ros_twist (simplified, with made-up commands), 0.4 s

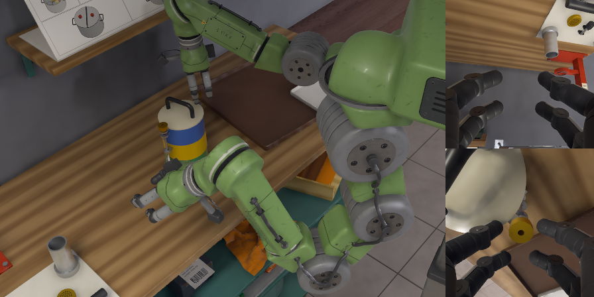R 611 -86 192, -5 -5 -100, 69 -72 0, 34, tips 18 -24 146, 18 25 146, -18 17 144, -18 -18 144. L 421 322 276, 75 1 -67, -2 100 0, 35, tips 18 26 147, 18 -26 146, -18 -26 146, -18 26 146. Base. Camera -103 784 997, 45 -59 -67, -83 -56 -6

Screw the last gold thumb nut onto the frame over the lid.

right_twist: {linear: {x: 0.003, y: -0.005, z: 0.009}, angular: {x: 0.00, y: 0.00, z: 0.46}}
right_gripper: {position: 0.034}
right_thumb: {thumb_x: 0.000, thumb_y: 0.000, thumb_z: 0.000}
right_index: {index_x: 0.000, index_y: -0.003, index_z: 0.001}
right_middle: {middle_x: 0.000, middle_y: 0.006, middle_z: 0.003}
right_ring: {ring_x: 0.000, ring_y: -0.006, ring_z: 0.003}
left_twist: {linear: {x: 0.000, y: 0.000, z: 0.000}, angular: {x: 0.00, y: 0.00, z: 0.00}}
left_gripper: {position: 0.036}
left_thumb: {thumb_x: 0.000, thumb_y: 0.000, thumb_z: 0.000}
left_index: {index_x: 0.000, index_y: 0.000, index_z: 0.000}
left_middle: {middle_x: 0.000, middle_y: 0.000, middle_z: 0.000}
left_ring: {ring_x: 0.000, ring_y: 0.000, ring_z: 0.000}
cmd_vel: {linear: {x: 0.000, y: 0.000}, angular: {z: 0.000}}
